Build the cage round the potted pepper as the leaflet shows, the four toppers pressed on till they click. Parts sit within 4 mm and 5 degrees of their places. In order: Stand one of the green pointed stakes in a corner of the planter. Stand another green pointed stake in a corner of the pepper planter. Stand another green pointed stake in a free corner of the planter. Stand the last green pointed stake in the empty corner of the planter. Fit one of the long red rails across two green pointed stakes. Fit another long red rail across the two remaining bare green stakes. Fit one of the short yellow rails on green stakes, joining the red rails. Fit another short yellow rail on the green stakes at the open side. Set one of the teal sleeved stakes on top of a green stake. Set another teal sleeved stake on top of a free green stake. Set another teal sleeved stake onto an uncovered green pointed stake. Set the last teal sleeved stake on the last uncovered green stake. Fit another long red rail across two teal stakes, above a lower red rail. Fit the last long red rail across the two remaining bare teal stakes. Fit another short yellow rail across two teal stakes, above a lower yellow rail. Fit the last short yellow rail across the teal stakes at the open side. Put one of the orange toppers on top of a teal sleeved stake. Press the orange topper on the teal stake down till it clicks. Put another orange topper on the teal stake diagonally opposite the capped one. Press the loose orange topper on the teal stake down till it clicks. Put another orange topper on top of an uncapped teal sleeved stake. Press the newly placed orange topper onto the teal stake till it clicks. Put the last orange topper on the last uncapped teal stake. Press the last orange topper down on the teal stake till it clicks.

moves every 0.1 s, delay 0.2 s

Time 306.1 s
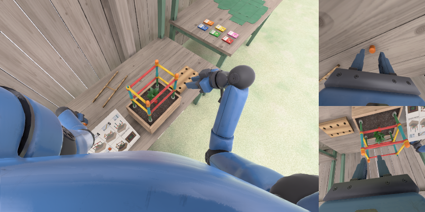C563 R540631343451575545432500427032e563645262 L369737333497599512402500480042e425641281

L500509499500500500465
L500502500
hold
hold
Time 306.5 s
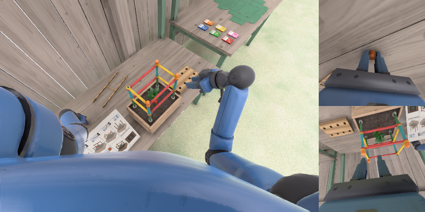C563 R540631343451575545432500427032e563645262 L369744334497599512402500480020e419638285

hold
hold
hold
L501489500
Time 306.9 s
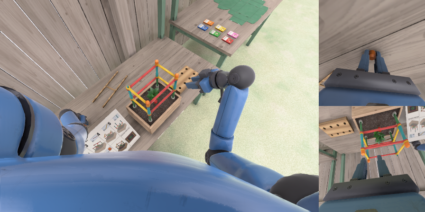C563 R540631343451575545432500427032e563645262 L369744334497599512402500480020e419637285

L502474500
L507462504
L515455508500501500500
L525458514500502500500
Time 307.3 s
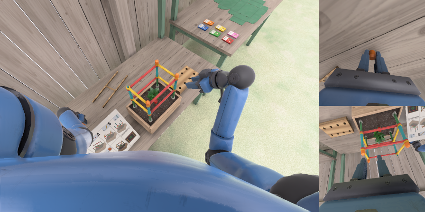C563 R541631343451575545432500427032e563645262 L370736334497599512402500480020e424641281

L533464520500502499500
R500500500 L537470523500502499500
L539473524500502499500
L541474525500502499500
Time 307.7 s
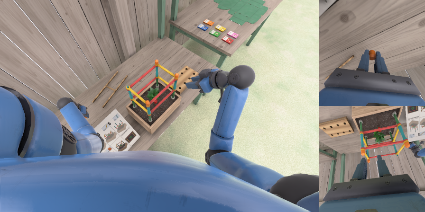C563 R540631343451575545432500427032e563645263 L381719341497599512402500482020e435645276

L541474525500503500500
L541474525501503500500
L541474525501502499500
L540475524500502499500
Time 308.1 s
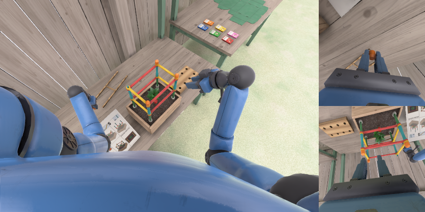C563 R540631343451575545432500427032e563645262 L399708352497599512401499486020e441646276

L539474524500503499500
L540474525
L540474525500502500500
L540475524500503500500
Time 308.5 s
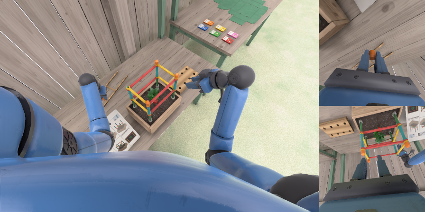C563 R540631343451575545432500427032e563645262 L417696362499599512401500489020e445646280

L539474524
L539475524500502499500
L540475525500503499500
L540474525500503500500
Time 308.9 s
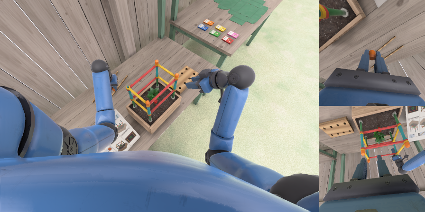C563 R540631343451575545432500427032e563645262 L435685373499599512400500492020e448644287

L539474524500502500500
L538476523500502500500
L535478521500502500500
L527482516500502499500
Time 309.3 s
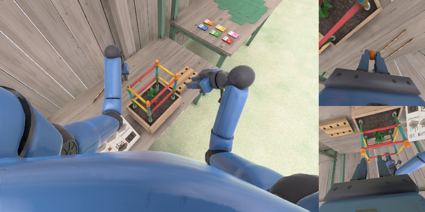C563 R540631343451575545432500427032e563645262 L453674384499599512400500496020e453639299

L518488510
L508494505
hold
hold
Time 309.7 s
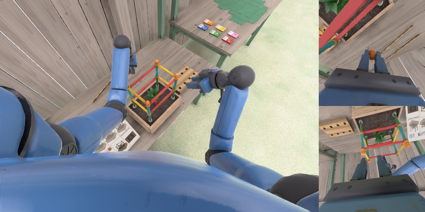C563 R540631343451575545432500427032e563645262 L463667390500599512400500498020e457634307

hold
B499500501
B493499509
B482498524
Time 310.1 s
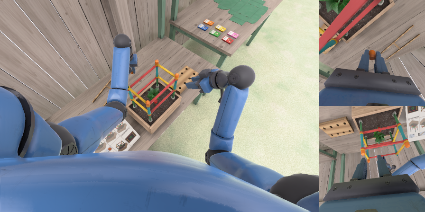C563 R540631343451575545432500427032e563645262 L464667391500599512400500498020e458633308

B469496541
B458494553
B451492561
B449492565
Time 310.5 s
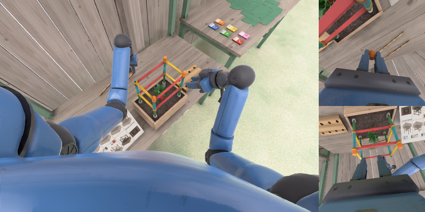C564 R540632342451575545432499427032e563645261 L463668389500599511400500498020e459633308

B451492564
B457493557
B466495545
B478497531
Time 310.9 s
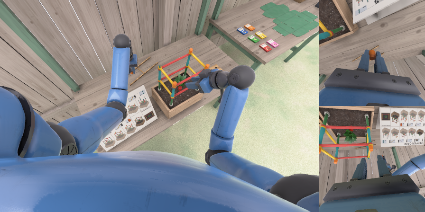C563 R541630344451575546432500427032e565645265 L464666391501599513400501498020e461634313

B490498514
hold
hold
hold
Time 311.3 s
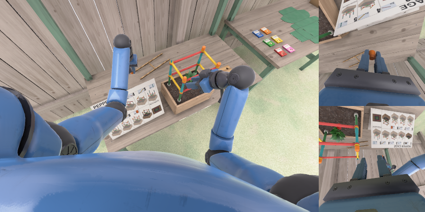C563 R541630344451575546432500427032e563645264 L464666391500599513400501498020e458634309

hold
hold
hold
L500499499
